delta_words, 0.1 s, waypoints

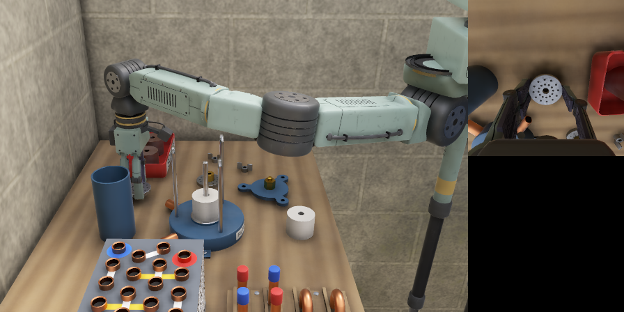R -215 537 926, 0 100 0, 9 0 100, 58. Base. Camera 568, 0 45 89, 100 0 0

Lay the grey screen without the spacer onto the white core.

R up 26 cw 1 close 11 B500500500
